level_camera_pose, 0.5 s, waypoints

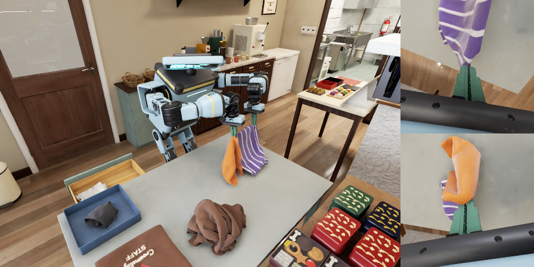R 187 626 1020, 13 99 -6, -84 15 52, 2. L 326 627 1175, 10 99 -10, -73 14 67, 2. Base. Camera 1649, 0 51 86, 100 0 0
R547657505513599494416515552002 L582657544510599490427514567002 B500500500

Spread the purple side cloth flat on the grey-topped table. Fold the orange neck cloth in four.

R534672516514599494411515543002 L570673555511599490427515567002
